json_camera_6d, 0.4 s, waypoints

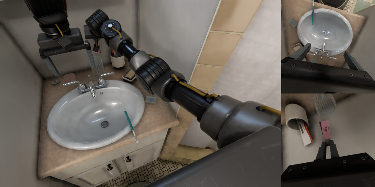R -237 -298 735, -34 -10 93, -93 16 -33, 14. L -226 -89 473, 0 64 77, -93 29 -24, 110. Head -22 50. Camera 616, 0 -64 -77
{"right": {"position": [-0.237, -0.298, 0.735], "rotation": [0.115, 0.983, 0.145, -0.932, 0.157, -0.326], "gripper": 0.014}, "left": {"position": [-0.226, -0.089, 0.473], "rotation": [0.375, 0.711, -0.595, -0.927, 0.287, -0.241], "gripper": 0.110}, "head": [-0.384, 0.873]}

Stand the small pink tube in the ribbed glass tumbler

{"right": {"position": [-0.272, -0.279, 0.732], "rotation": [0.289, 0.932, 0.219, -0.892, 0.345, -0.293], "gripper": 0.000}, "left": {"position": [-0.227, -0.089, 0.474], "rotation": [0.375, 0.711, -0.595, -0.927, 0.287, -0.241], "gripper": 0.110}, "head": [-0.377, 0.862]}
